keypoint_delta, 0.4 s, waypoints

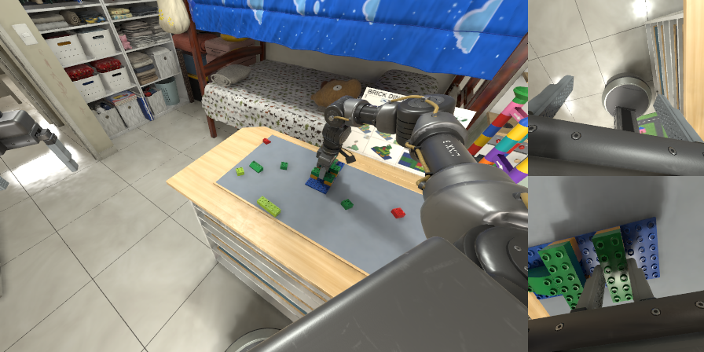R 252 602 603, 0 100 0, -58 0 -82, 30. L -469 295 294, 0 100 0, 90 0 44, 110. Base. Head -26 46. Camera 655, 0 72 70, 100 0 0

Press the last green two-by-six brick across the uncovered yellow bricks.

R500500501506501508494500490 L501500504500501499500500499 B500500500
